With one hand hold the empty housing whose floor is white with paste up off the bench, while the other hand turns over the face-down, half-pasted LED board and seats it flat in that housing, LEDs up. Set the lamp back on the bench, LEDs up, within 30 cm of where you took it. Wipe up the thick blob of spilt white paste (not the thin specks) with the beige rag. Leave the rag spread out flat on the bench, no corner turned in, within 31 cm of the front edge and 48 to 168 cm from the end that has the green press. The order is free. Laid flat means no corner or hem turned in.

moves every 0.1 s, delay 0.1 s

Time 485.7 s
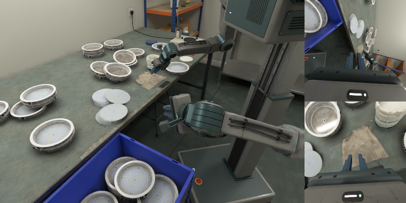C536 R498644528453582532578520560019e609597540 L511603377461551577480414547013e618602339

R482506508486521506500
R482506508486520505500
R482505508486520505500
R482506508486520505500
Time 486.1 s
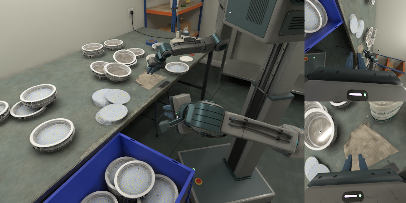C536 R491647531456585530588534533019e601597543 L511603378461551577480414547013e618602339

R482506508486521506500
R482506508486521506500
R482505508486521506500
R482505508486521506500
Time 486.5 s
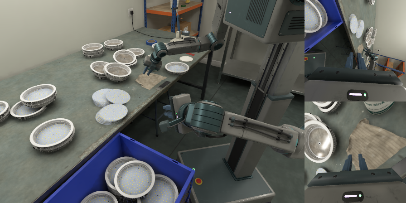C536 R485649534457587526590542507019e595596544 L511603378461551577480414547013e618602339

R482505508486521506500
R482506508486520505500
R483506507487519505500
R484507507488516504500
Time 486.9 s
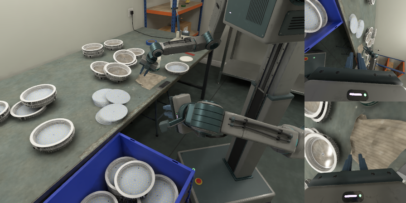C536 R479651536458588522586547479019e589596546 L511603378461551577480414547013e618602339

R487509506492512503500
R489511505495508502500
R491513504
R492514503499502501500
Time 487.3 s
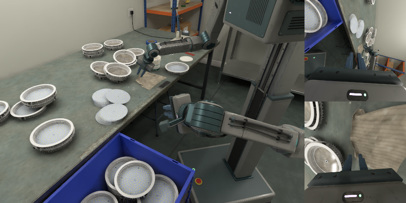C536 R474655538458589520581546464019e585596545 L511603378461551577480414547013e618602339

R493514503
R494514503
R495511503
R497508502
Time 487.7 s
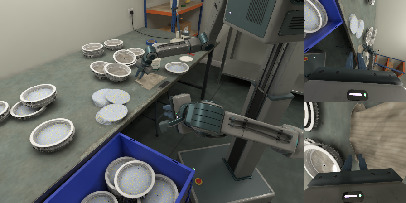C536 R472659539458589520580547462019e584597543 L511603378461551577480414547013e618602339

hold
R500501500
hold
hold
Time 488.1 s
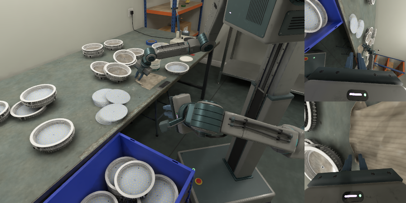C536 R471661539458588520580547462019e583598542 L511603378461551577480414547013e618602339

hold
hold
R500499500500500500496
hold
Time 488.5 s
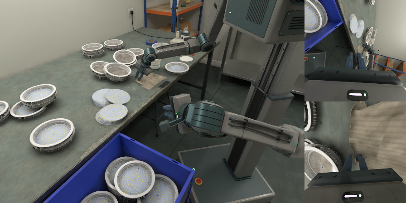C536 R471661539458588520580547462019e583598542 L511603377461551577480414547013e618602339

hold
hold
hold
R501499500500500500496
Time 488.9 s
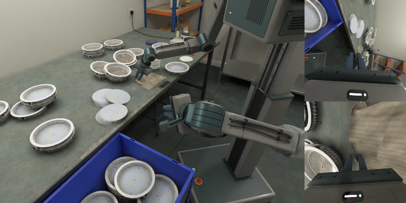C536 R471661539458589520580546462015e582598542 L511603378461551577480414547013e618602339

hold
R501499500500500500497
hold
R501499500500500501497
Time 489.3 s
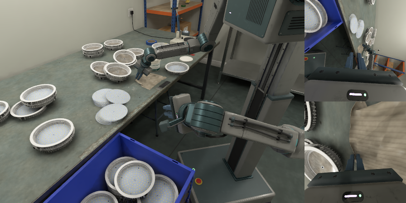C536 R471662539458589520580546462007e582598542 L511603378461551577480414547013e618602339

hold
hold
hold
R501498500500500500497
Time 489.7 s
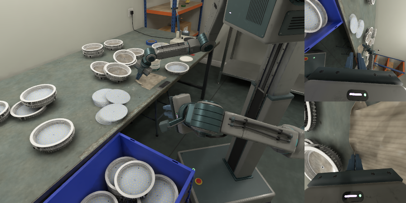C536 R471662539458588520580547462002e583598542 L511603378461551577480414547013e618602339

hold
hold
R501499500500500500506
hold
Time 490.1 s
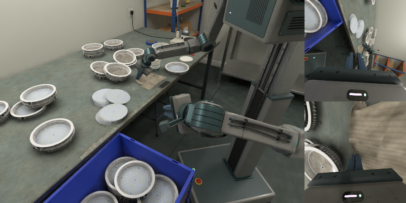C536 R471662539458588520580547462001e583598542 L511603378461551577480414547013e618602339

hold
hold
R500498500
R500497500499500499500
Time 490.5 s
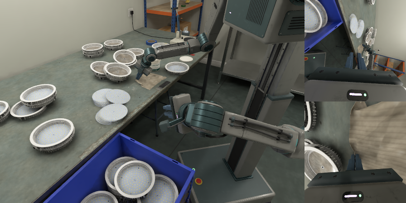C536 R471662539458588520580547462002e583598542 L511603378461551577480414547013e618602339

R500494499498501497500
R501490499497502494500
R501487498496502491500
R501484498494503489500
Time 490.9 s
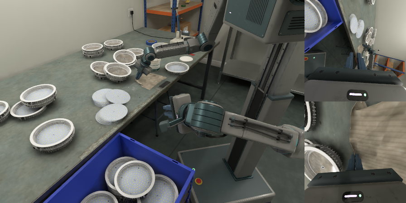C536 R471661539460590519581544461002e581597542 L511603378461551577480414547013e618602339

R500482497493503488500
R500481497493503488500
R500482497494503488500
R501485498495503490500
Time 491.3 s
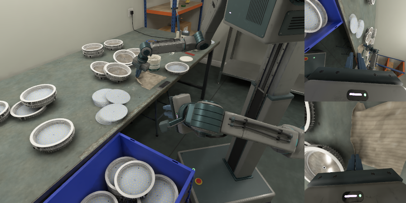C536 R471656538472595514584531456002e576596544 L511603378461551577480414547013e618602339

R501489498496502493500
R501493499
hold
R501497500500500499500
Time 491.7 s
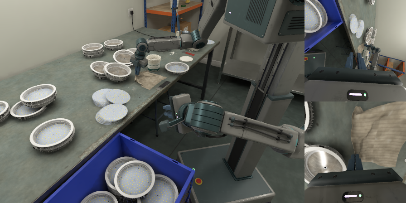C536 R471652538481598510586521453002e571594546 L511603378461551577480414547013e618602339

hold
hold
R501499500
R501500500499501500500
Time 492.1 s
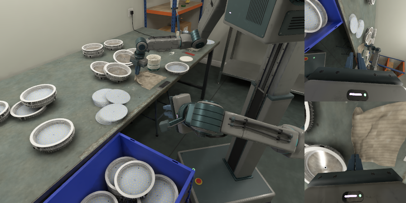C536 R471652538482598510586520453002e570594546 L511603378461551577480414547013e618602339

R500501501497502501500
R499503502495503502500
R497506504493505502500
R497508505492506502500
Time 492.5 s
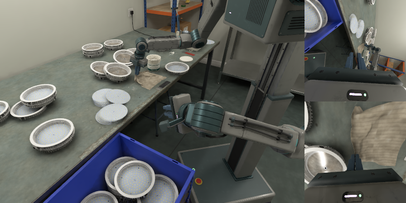C536 R470652538482598508585520451002e570594546 L511603378461551577480414547013e618602339

R497510507492506503500
R499511508494505502500
R501512509496504501500
R502511509499503500500
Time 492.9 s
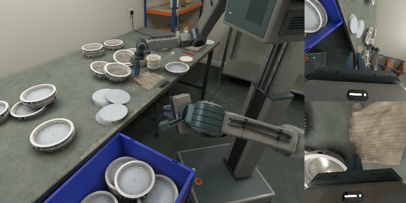C536 R469656540480598500581517444002e570592549 L511603378461551577480414547013e618602339

R503511509502502499500
R503510508503501498500
R502508506504500498500
R501505504503500498500
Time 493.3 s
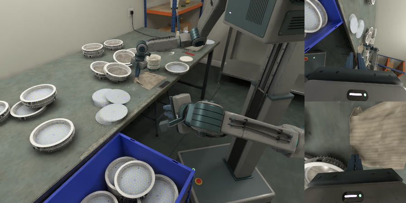C536 R470660543481598502580517442002e570592548 L511603378461551577480414547013e618602339

hold
hold
hold
hold
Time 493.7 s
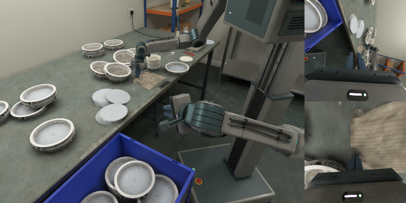C536 R470661544482598504580517442002e569593547 L511603378461551577480414547013e618602339

R501498499500500500510
hold
hold
hold
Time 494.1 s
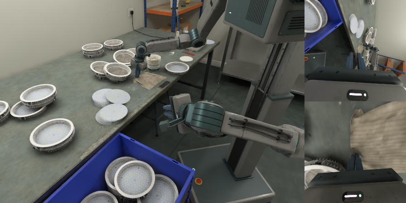C536 R470661544482598504580517442012e569593547 L511603378461551577480414547013e618602339

hold
hold
hold
R501499500
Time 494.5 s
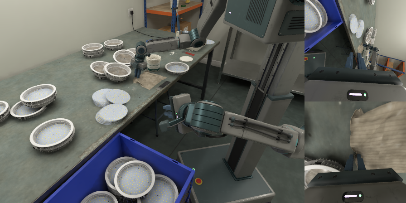C536 R470661544483598504580517442012e569593547 L511603378461551577480414547013e618602339

R501497500
R501494500
R500488500
R500482501
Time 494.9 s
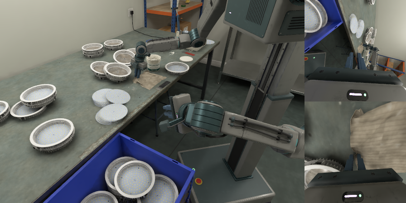C536 R470661544483598504580517442012e569593547 L511603378461551577480414547013e618602339

R500478501501498500500
R501478500502495500500
R502481498504491501500
R503487496507486501500
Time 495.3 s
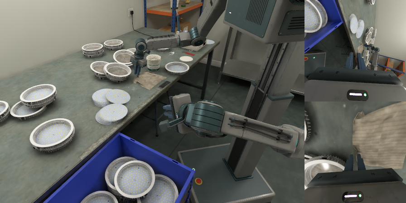C536 R470655544482598505581517444012e569591550 L511603378461551577480414547013e618602339

R504492495509482501500
R504495494510479500500
R505496494510478500500
R505496494510477500500
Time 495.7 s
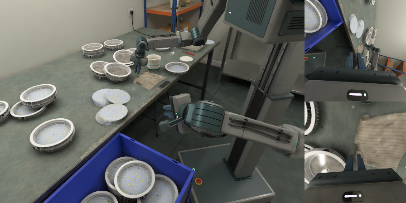C536 R470652543480598509589522460012e571592550 L511603378461551577480414547013e618602339

R505497494511477501500
R505497494511477501500
R505497494511477501500
R504496493511477501500
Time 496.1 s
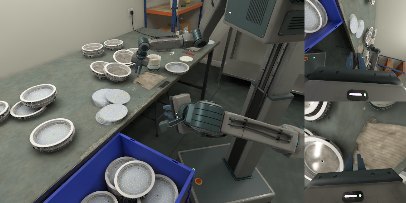C536 R472652541476596515596526487012e574594548 L511603378461551577480414547013e618602339

R504496493511477501500
R504496493510478501500
R504496493510478500500
R504496494510478500500
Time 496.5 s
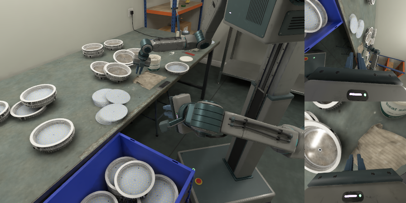C536 R473651539471594520595526515012e578595546 L511603378461551577480414547013e618602339

R504497493511477501500
R505497494511477501500
R504496493511477501500
R505496493510477501500
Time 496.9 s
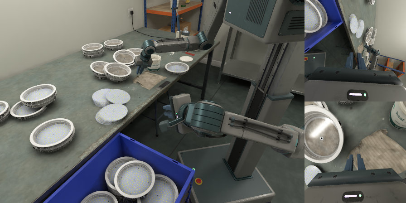C536 R474650537465591522588524541012e582596544 L511603378461551577480414547013e618602339

R504497492510477501500
R504497492510477501500
R504497493511478500500
R504496493511478501500
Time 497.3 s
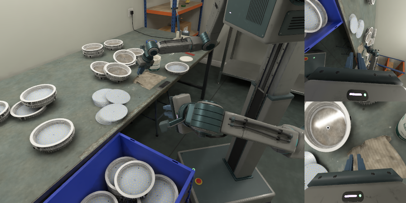C536 R475649535458588523574519564012e586597544 L511603378461551577480414547013e618602339

R504496492511478501500
R505496492511477501500
R505496492510478501500
R504496493510478501500
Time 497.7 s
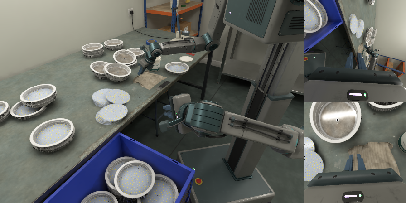C536 R476649532452585522556510582012e590597543 L511603378461551577480414547013e618602339

R504497494508481500500
R503498495507485500500
R502498496504491500500
hold
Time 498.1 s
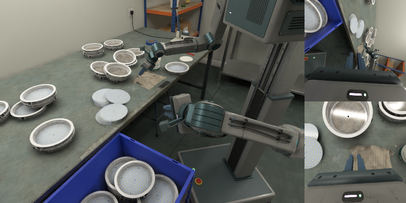C536 R477648530447583519537502593012e594597544 L511603378461551577480414547013e618602339

hold
hold
hold
R497501500500500501488
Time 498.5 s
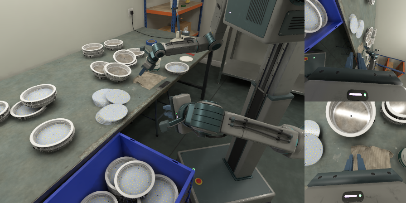C536 R477648530446582519533500594012e594597544 L511603377461551577480414547013e618602339

R491504501501501501500
R482510502501503502500
R475514503501505503500
R472518503501506504500
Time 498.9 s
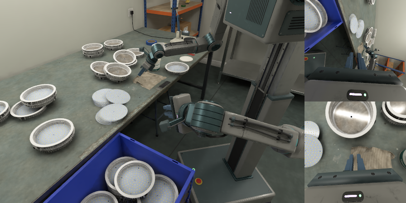C536 R475649530446582520534500594000e592598542 L511602378461551577480414547013e618602339

R474520503501506503500
R482521502501504503500
R489520501501503502500
R496519501
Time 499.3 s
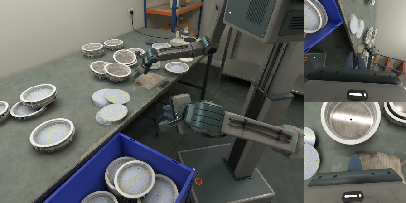C536 R466656531444580524540500592000e586601534 L510603377461551577480414547013e618602339

R499517500
R499513500
R498509499
R494504499
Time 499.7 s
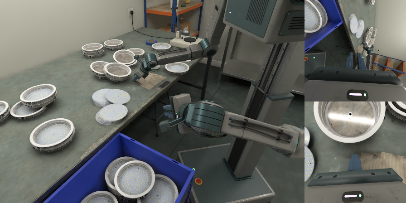C536 R465662531444579525541500591000e584603531 L511603378461551577480414547013e618602339

R491502497
R488502496
R486502496
R486502495
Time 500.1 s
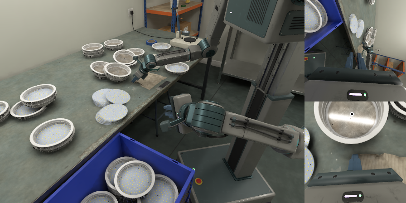C536 R463662530444579525541500591000e582603529 L511602377461551577480414547013e618602339

R486502493
R487502492
R489502491
R490500491
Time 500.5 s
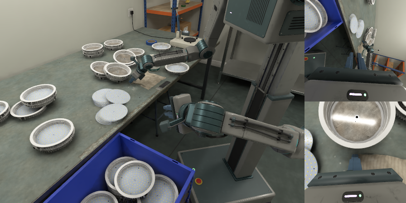C536 R459662528444579525541500591000e578604527 L511602377461551577480414547013e618602339

R493498491
R498492493
R505486494
R517478495500501500500
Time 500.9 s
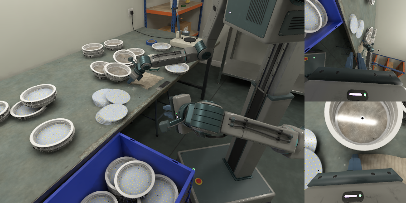C536 R456662525444579525541500591000e576604524 L510603377461551577480414547013e618602339

R529474495500503500500
R543474494500505500500
R552474494500507500500
R559475494500508500500
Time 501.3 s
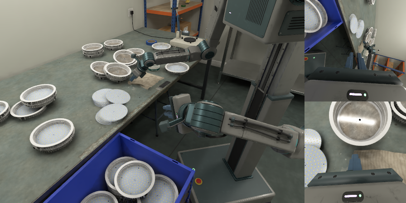C536 R463655524445579526543500590000e583604526 L511603377461551577480414547013e618602339

R562475494500508500500
R561476494500508500500
R558478494500508500500
R547482495500506500500
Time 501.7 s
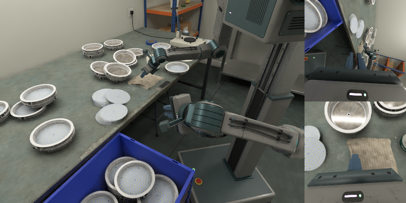C536 R482648522447579531551500586000e599603528 L511603377461551577480414547013e618602339

R535487497500505500500
R520492499
hold
hold
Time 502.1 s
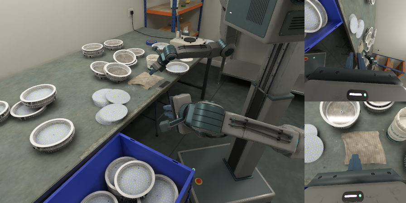C536 R495643521449579534556500583000e610601529 L511602377461551577480414547013e618602339

R502499500
hold
hold
hold
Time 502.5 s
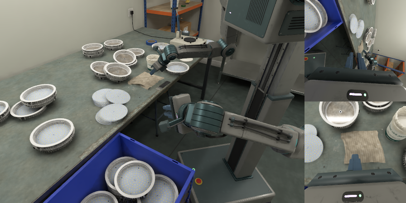C536 R496643521449579534556500583000e610601529 L511603377461551577480414547013e618602339

R494502501
R486506501500499500500
R473512502500498500500
R461516503
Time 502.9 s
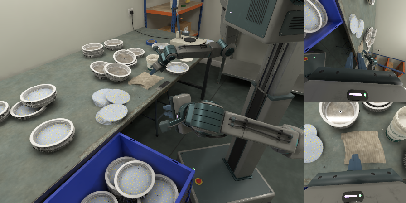C536 R494643521449579534556500583000e609601528 L511602377461551577480414547013e618602339

R452521504500497500500
R448523504500497500500
R453523504500497500500
R460522503
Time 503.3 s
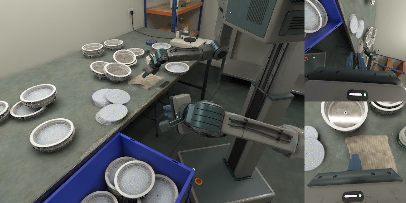C536 R480650522448579533554500584000e597604526 L511603377461551577480414547013e618602339

R474520502500498500500
R486518501
R496515502
R501512503
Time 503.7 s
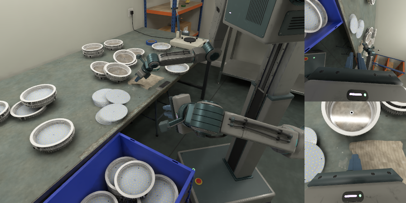C536 R470657523448579532552500585000e587605522 L511603377461551577480414547013e618602339

R503509505
R504506506
R504506506
R504505505
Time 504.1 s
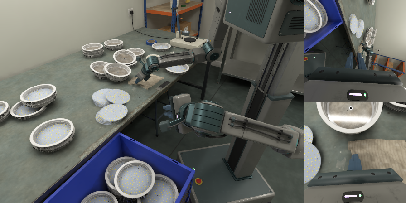C536 R470661524448579532552500586000e587605523 L511603377461551577480414547013e618602339

R504506503
R502504501
R500503498
R498502495
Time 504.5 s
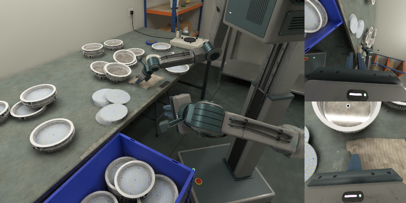C536 R471662525448579532551500586000e588605523 L511603377461551577480414547013e618602339

R496502492
R494502489
R494499489499500500500
R496495490
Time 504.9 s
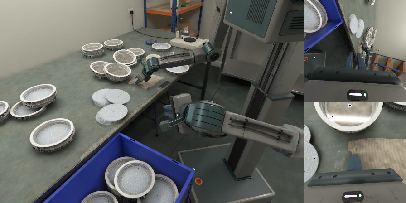C536 R470662524448579532552499586000e587606521 L511602378461551577480414547013e618602339

R501487492
R509479493
R522474493500501500500
R535475491500502500500
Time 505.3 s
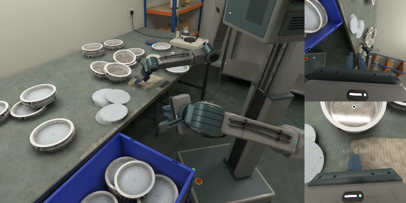C536 R469660521448579532552500586000e587606520 L510603377461551577480414547013e618602339

R546478487
R553480485500503500500
R555482485500503500500
R553484486500503500500
